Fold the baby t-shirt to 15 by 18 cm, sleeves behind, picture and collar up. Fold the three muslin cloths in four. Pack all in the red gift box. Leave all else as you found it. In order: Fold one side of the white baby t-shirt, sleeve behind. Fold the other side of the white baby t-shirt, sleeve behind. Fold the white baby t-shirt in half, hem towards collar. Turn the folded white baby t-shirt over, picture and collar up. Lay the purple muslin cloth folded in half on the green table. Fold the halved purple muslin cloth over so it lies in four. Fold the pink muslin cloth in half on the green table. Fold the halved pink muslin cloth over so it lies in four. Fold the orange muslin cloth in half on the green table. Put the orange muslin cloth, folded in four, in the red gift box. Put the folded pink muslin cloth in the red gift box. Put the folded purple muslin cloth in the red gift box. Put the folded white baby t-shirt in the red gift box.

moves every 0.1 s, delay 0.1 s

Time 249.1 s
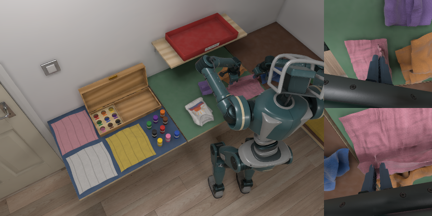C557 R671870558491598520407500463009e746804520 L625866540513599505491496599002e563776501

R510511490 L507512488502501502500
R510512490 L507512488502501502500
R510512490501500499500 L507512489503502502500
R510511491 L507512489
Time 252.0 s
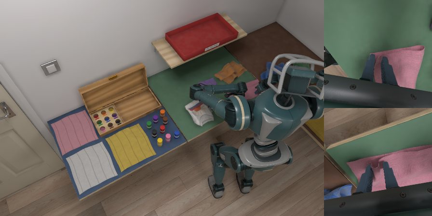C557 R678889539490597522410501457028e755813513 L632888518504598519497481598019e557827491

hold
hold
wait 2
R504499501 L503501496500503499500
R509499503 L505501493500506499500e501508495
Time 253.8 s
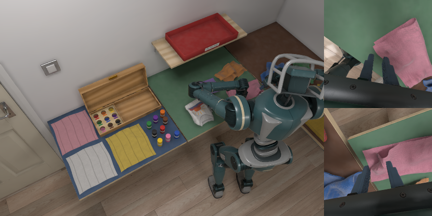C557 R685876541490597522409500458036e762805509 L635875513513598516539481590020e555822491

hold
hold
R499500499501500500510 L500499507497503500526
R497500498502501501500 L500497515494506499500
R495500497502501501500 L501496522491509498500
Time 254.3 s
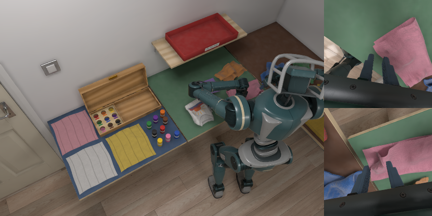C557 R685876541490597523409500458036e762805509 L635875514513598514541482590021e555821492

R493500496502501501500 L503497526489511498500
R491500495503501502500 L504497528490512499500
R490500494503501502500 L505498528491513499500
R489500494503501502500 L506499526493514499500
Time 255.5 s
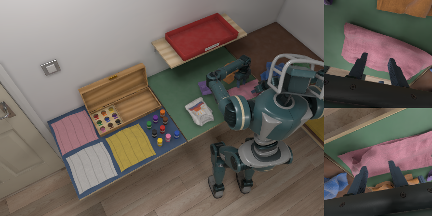C557 R669878534485591539407500462046e752814515 L646876545511597481584501554046e584816506

R485513494502500501500 L515516513501511500500
R489511496 L512514509501508500500
R493509498 L507511506501505500500
R497505499 L503506503
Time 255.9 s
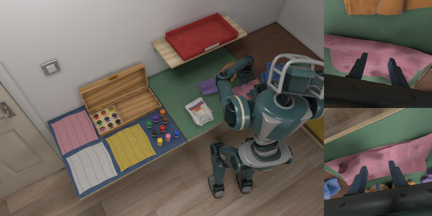C557 R662883531483589542407500463046e745819517 L652882550508597479592500539046e598816507

R499502499
R500500500501500500500
R500500500
hold
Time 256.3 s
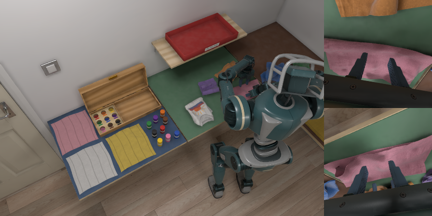C557 R661884531483589542407500462046e744820517 L653884551508598480593500537046e600817507

L500500500
R500502500 L501502500
R500504500 L501504501
R500507500 L501506501
R500508500 L502507500
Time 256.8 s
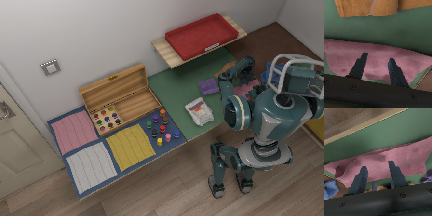C557 R661885531483589542407501462046e744820517 L653885551508598480593500537046e601817507

R500509500 L502508500
R500509500 L501508501
R500509500 L500508501
R500508500 L500508500
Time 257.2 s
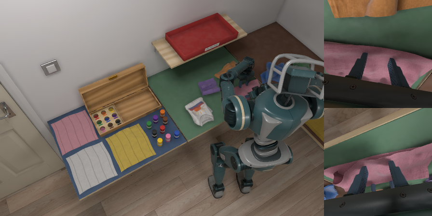C557 R661889531483589542407501462046e744822516 L654888551508598479593500537046e603818506

R500506500 L500507500
R500504500 L500505500
R500505500499500500500
Re498498502
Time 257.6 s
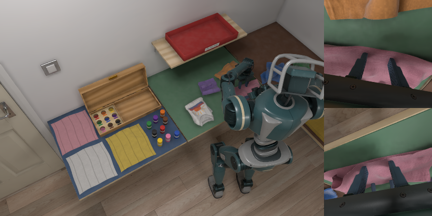C557 R661891531483589543407501462046e744823515 L654891551508598480593500537046e604819505

hold
hold
L500503500
R500504500
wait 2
R500504500499500500490 L500503500499500500490
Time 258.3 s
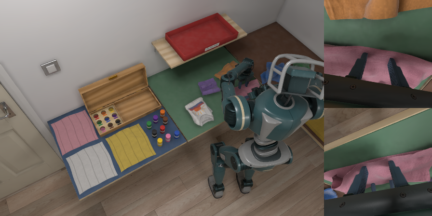C557 R661891531484589543407501462046e743823516 L654891551508598480593500537045e604820505

R500504500499500500490 L500503500499500500490
R501504500499500500490 L500503500500500500490
L499503500500500500494
hold
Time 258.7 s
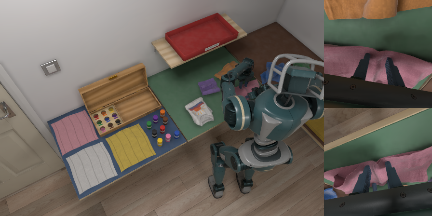C557 R661891531483589543407501463031e743823516 L654891552509598480593499537031e604820505

hold
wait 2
R500504500499500500490 L499503500500500501490
R500504500499500500490 L499503500500500501490
R501504499499500500490 L499503500499500500492
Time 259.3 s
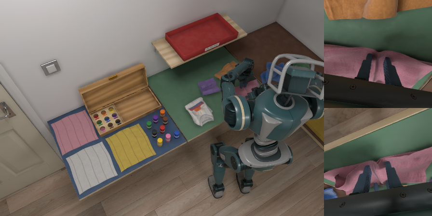C557 R661891531483589543407501463028e743823516 L654891552508598480593500537021e604819505

R501504499500500500492
hold
hold
hold
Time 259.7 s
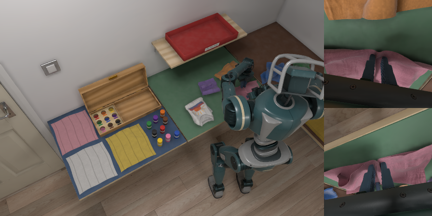C557 R661891531483589543407501463014e743823516 L654891552509597479593500537014e605819505

hold
R501504499499500500493 L499503499500500500493
R501504499499500500493 L499503499500500500493
R500504499499500500495 L499503499500500501493
R500504500499500499495 L498504500
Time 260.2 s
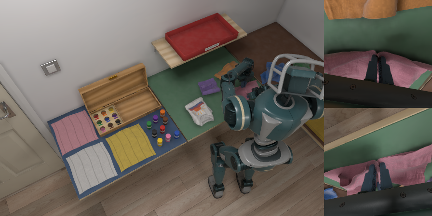C557 R661891531483588543407500463010e744823516 L654890551509598480593499537005e604820505

R501504500499500499495
L498504500499499500500
hold
hold
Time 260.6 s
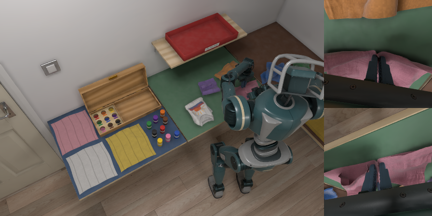C557 R661891531483589543407501463009e743823516 L654890551509597479593500537005e605819505

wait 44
R501499500 L498499500
R501494499 L498494500
R500487500 L499487501
R500481500 L501481500500500500495
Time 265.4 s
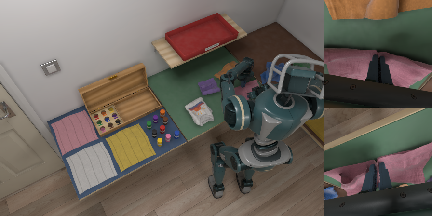C557 R661889531484589542407501463009e744822516 L654889552508597479593500538003e603819506

R500480500 L500480500
R500480500 L499481500
R500481500 L500481500
R500480501 L500480500
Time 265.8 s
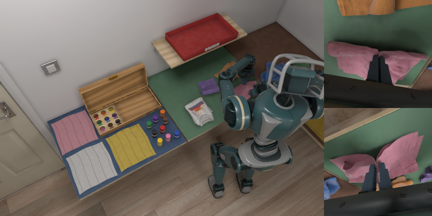C557 R661880531484589542407501463009e745819517 L654880552508597479593500537002e601816507

R500481500e501488504 L500481500
R500482500 L500481500
R500482500 L500482500
R500482500 L500482500
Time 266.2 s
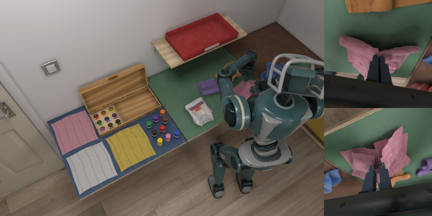C557 R661872531483589542407500463009e745814519 L654872552508597479593500537002e598812508

R500482500500499500500 L500482499
R500481500 L499481499
R499481498 L497480498499499500500
R497480497499499499500 L495480496
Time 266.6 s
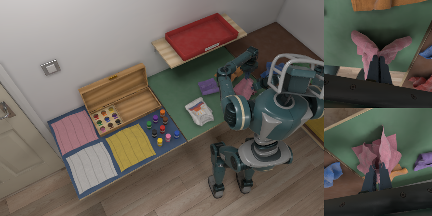C557 R661864531483589542408500462009e746811519 L653864551508597479593500538002e597808509

R495480495498498499500 L493480494499498499500
R495481495498497499500e495486506 L493481493498497499500
R495486494499497499500 L492485492498497499500
R494490493499498499500 L491489491498498500500
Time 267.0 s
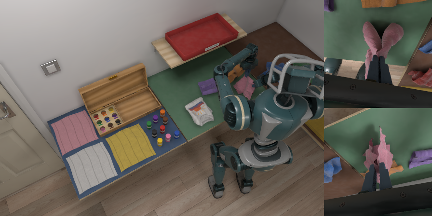C557 R659855529483590540409500459009e744806521 L651855549510597477591500541002e591805510

R492493493499498500500 L490493491498498500500
R491496492499498500500 L489496491499498499500
R490498491499498499500 L488498490499498499500
R489499490499498499500 L487499489499498500500
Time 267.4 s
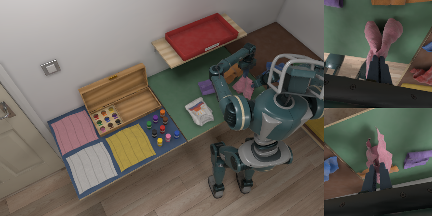C557 R656853526482591538410500456009e740804524 L646853545512596477590500543002e584804509

R487499489499498500500 L486499488498498500500
R486499488499498500500 L485499487498498499500
R485499488499498499500 L483499486499498499500
R484500487499497499500 L483500486499498500500
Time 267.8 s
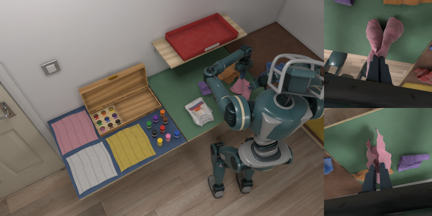C557 R650852521482592536411500454009e733805526 L640852540513596475589500546002e576806507

R487500489 L486500488499498500500
R491500492 L490500492
R495500496 L495500496
hold
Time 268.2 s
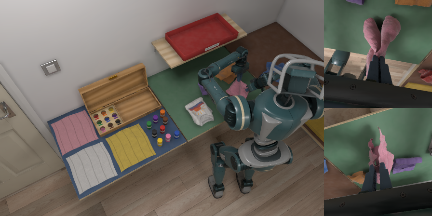C557 R645852517481592535412500452009e725806528 L634852535514596475588500548002e568807504

L500500500
hold
hold
hold
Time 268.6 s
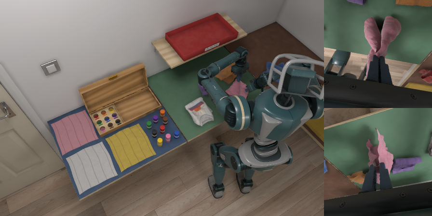C557 R645852517481592535412500452009e724806528 L634852535514596474588500548002e568807504

hold
hold
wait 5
R500499500 L500499500
R500494500e501492500 L500494500e500495500
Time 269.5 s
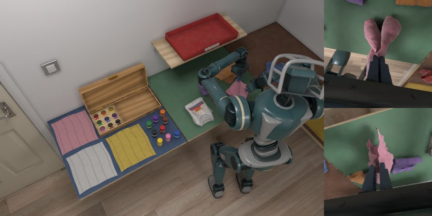C557 R645852517481592535412500452009e724806528 L634852535514596475588500548002e568807504

R500487500e501484500 L500486500e500487500
R500480500e501478500 L500479500e500479500
R500475500e500476500 L500475500500499500500e499476500
R500470500e500473501 L500471500e499474500
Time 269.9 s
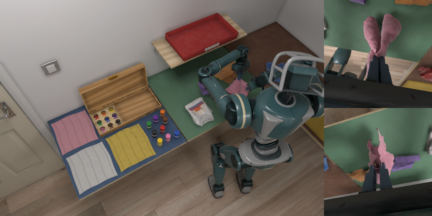C557 R645847517481592535413500452009e724800528 L634846535514596475588500548002e568801504

R500473500e500475500 L500474500e500475500
R500477500e500477500 L500477500e500477500
R500479500e500478500 L500479500e500478500
R500481500e501479500 L500481500e500479500
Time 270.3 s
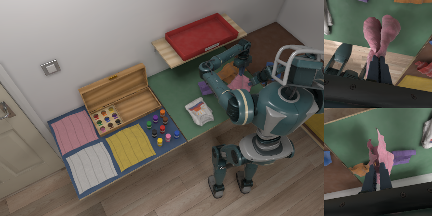C557 R645835517481592535412500452009e724789528 L634835535514596475587500549002e568791504

R500487500e501484499 L500487500e500483500
hold
hold
hold
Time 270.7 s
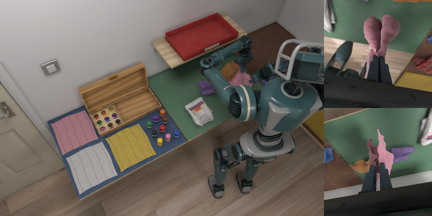C557 R645830517481592535412500452009e725783528 L634829535514596475587500549002e568784504

hold
hold
hold
hold
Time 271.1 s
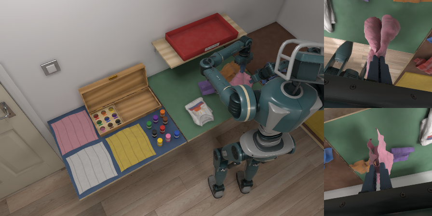C557 R645830517481592535412500452009e725783528 L634830535514596475587500549002e568784504

L500500500500500500538
hold
hold
hold
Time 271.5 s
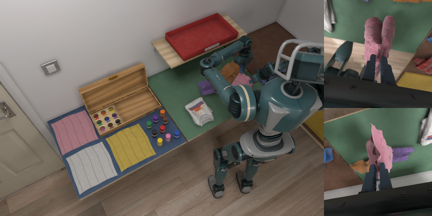C557 R645830517481592535412500452009e725783528 L634830535514596475587500549016e568784504

hold
hold
hold
hold
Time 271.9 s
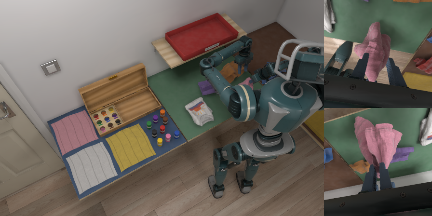C557 R645830517481592535412500452009e725783528 L634830535514596475587500549040e568784504

hold
hold
hold
hold
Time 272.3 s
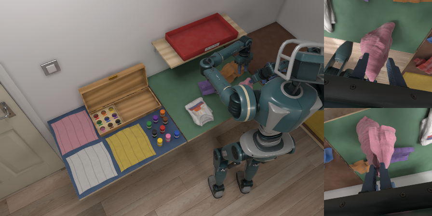C557 R645830517481592535412500452009e725783528 L634830535514596475587500549040e568784504

hold
hold
hold
Le498490501
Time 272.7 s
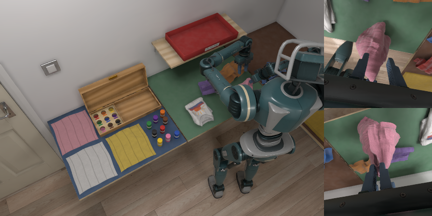C557 R645830517481592535412500452009e725783528 L634830535514596475587500549040e568784504

Le497481502
Le497476502
Le499478502
R501498501 L497498500500498500500e495482499
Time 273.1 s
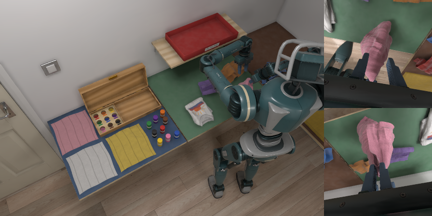C557 R645830517481592535412500452009e725783528 L634830535514596475587500548040e567778504

R503495502500501500500 L493496500500494500500
R506491503500502500500 L489494500499490499500
R507488505500503500500 L485491500499486499500
R508488506500503500500 L483491500499484499500
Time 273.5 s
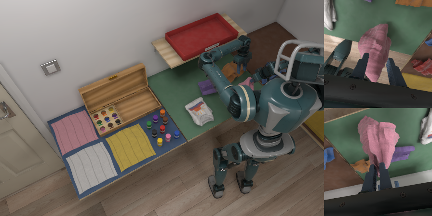C557 R646828517482592535412500453009e726782528 L632828535516596476583500555040e563773503

R508488506501503500500 L484491500499484498500
R508488506501503500500 L485492500498485498500
R508487506501503500500 L486492500498485498500
R508488506500503500500 L487493501498485498500
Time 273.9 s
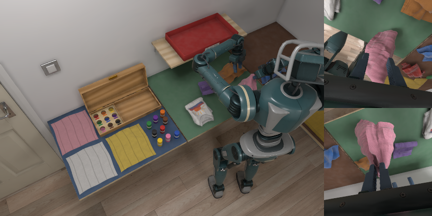C557 R649822520483592536410500457009e729779528 L625824535524595478568499573040e555772498

R507488505500502500500 L488495500498485497500
R507489506500502500500 L489496500498486497500
R507489506501502500500 L490497500498486497500
R507489506501503500500 L492497500498486496500
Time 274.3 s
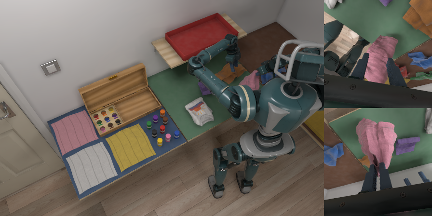C557 R653817522484592537408500460009e733777527 L619822536532593482550499586040e548772493

R507490507 L492497500497486494500
R506490507500502500500e508492498 L492498500498486493500
R505490507500502500500e506492498 L492498500498486493500
R505490508501502500500e506492498 L492498500498487492500
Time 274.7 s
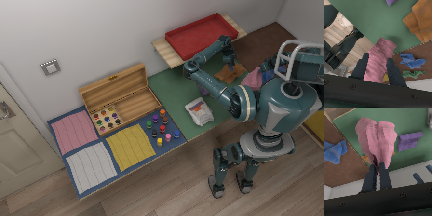C557 R656813525485591538407500463009e736774526 L616821536543589487531499595040e542773488

R505491508501502500500 L493498500499487491500
R505491509 L493499501499486490500
R505490508500502500500 L494498500499487490500
R504490508500502500500 L495498500500487490500
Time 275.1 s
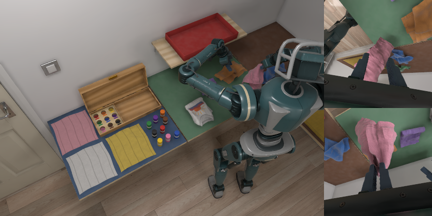C557 R658808528486591539406500466009e738771525 L612820536556583495511499599040e535775480

R504491509501502500500 L496499500500487490500
R503491509501502500500 L496499500500488490500
R503490509500502500500 L497500500500488490500
R503490509500502500500 L498500500501488490500
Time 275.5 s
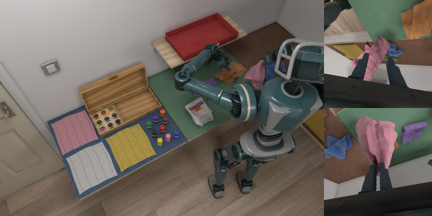C557 R660804532487591540405500469009e740769524 L610819536567574506492499600040e530778472

R503490509501503500500 L500500500502489490500
R503490510501503500500 L501500500502490490500
R503490510500502500500 L501500500503490489500
R502490511500502500500 L501500501504490488500
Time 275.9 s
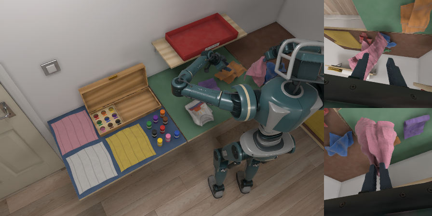C557 R661800536488590541404500472008e741767524 L610819536576563519476500597040e527780464

R502490512501503500500 L501500501505490488500
R501490512501503500500 L502500501505489488500
R501490512501503500500 L502499501506489488500
R500490513500504500500 L502500501506489489500
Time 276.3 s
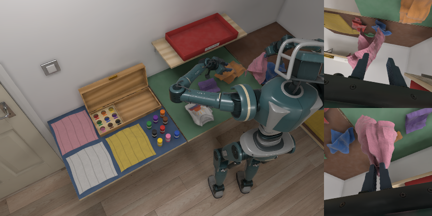C557 R662796541490590542403500476008e741765524 L611819537581547535461499592040e524784456

R499490513500504500500 L502500501506489490500
R497490512501503500500 L502500501505488491500
R496490512501503500500 L502500501505488492500
R495491512501504500500 L504500501504488494500
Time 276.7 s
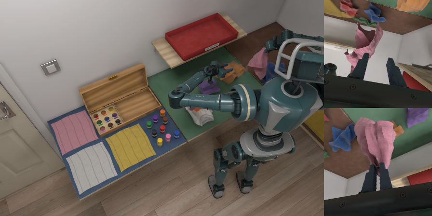C557 R662791546492590542402500481008e739763525 L611819537580531552446499584040e523788450

R494492512501504500500 L505500501503487495500
R493492512502504500500 L507499500503486496500
R493492512502504500500e491489501 L509499498503485498500e499484517
R492492513502505501500e491485500 L510499498502484499500
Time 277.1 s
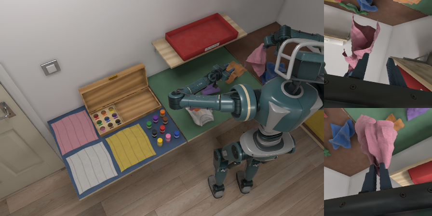C557 R659788551494590544401500487008e735761526 L614819537570522568431500572040e523787450

R492492513501505501500e490485500 L511501497500484500500
R491492514502504500500e489488501 L512501497499484501500
R491494514502504500500 L513502498498484501500
R492495514502505500500 L513503500497485501500
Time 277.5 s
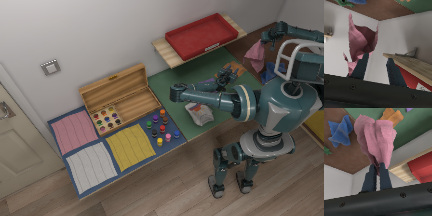C557 R656784557497588547400500493008e731755526 L619819536553520582416500554040e525785459

R492495514502505500500 L514505501497485502500
R493495512502504500500 L513505501497486502500
R494496509502502500500 L511504500497490502500e521512527
R497498505502501500500 L507503500498494501500e514505518
